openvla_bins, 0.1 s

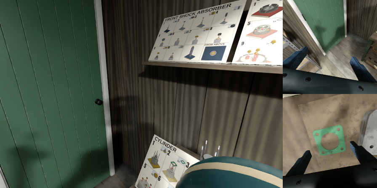R 453 545 384, 0 96 29, 69 -21 70, 100. L -468 200 13, -20 26 95, 91 41 7, 110. Base. Head -50 17. Camera 694, 0 -96 -29

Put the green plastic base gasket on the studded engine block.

128 128 127 128 128 128 232 128 128 128 128 128 128 255 128 128 128 128 128
